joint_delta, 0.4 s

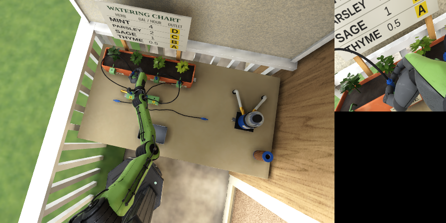R joints 13 40 56 -12 113, 593 -574 132, 85 16 -49, 19 -98 1, 2, tips 19 34 106, 19 58 108, 7 45 63, -11 44 55. Torso joints 808. Base. Camera 132 -497 1234, 13 -9 -99, -61 -79 -1

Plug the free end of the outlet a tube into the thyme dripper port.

R502495493504496498t501516492i503484490m500500500r500500500 B500500500
